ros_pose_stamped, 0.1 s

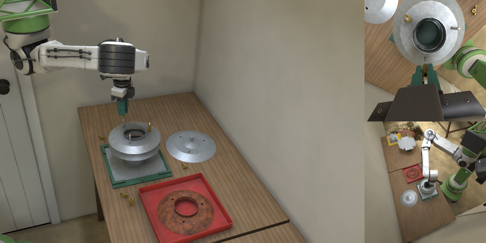R 612 -89 223, 0 0 -100, -85 -53 0, 13. Base. Camera 5 -1142 1044, 54 61 -58, 78 -63 6
pose: {position: {x: 0.6121, y: -0.0891, z: 0.2231}, orientation: {x: 0.876, y: -0.483, z: -0.001, w: 0.000}}
gripper: {position: 0.0130}
base: {forward: 0.0000, left: 0.0000, turn_left: 0.000}

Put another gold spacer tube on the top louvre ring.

pose: {position: {x: 0.6122, y: -0.0891, z: 0.2208}, orientation: {x: 0.876, y: -0.483, z: 0.000, w: 0.000}}
gripper: {position: 0.0090}
base: {forward: 0.0001, left: 0.0000, turn_left: 0.000}
